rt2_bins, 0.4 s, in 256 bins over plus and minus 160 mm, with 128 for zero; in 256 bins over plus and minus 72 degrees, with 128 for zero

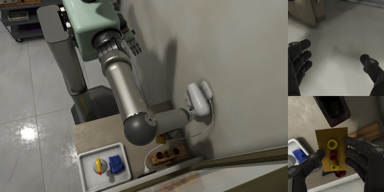R 245 -556 1022, -1 0 -100, 87 -50 -1, 37, tips 0 -30 145, 23 25 147, 0 25 147, -23 25 147. L 355 80 942, 33 -62 -71, 19 78 -60, 94, tips 0 57 145, 23 -55 147, 0 -55 147, -23 -55 146. Base. Camera -84 -666 2064, 28 31 -91, 90 -40 14

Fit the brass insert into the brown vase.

0 130 176 116 128 126 156 209 128 128 128 128 128 128 128 128 128 128 128 128 128 128 128 128 128 128 62 128 128 128 128 128 128 128 128 128 128 128 128 128 128 128
